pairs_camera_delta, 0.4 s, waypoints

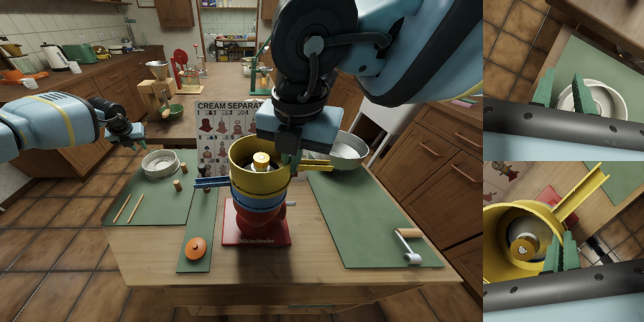R 96 8 314, 15 64 75, 87 28 -42, 3. L -419 -58 659, -11 41 90, 96 -18 20, 28. Base. Head 0 42. Camera 1287, 0 -74 -67

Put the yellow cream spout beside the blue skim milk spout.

R: position x=+2 y=+5 z=+3 rotation rx=+0.9 ry=-1.2 rz=+1.4 grip=-3 | L: position x=+0 y=+0 z=+0 rotation rx=+0.0 ry=-0.1 rz=+0.1 | base forward=-1 left=+0 turn_left=+0.0
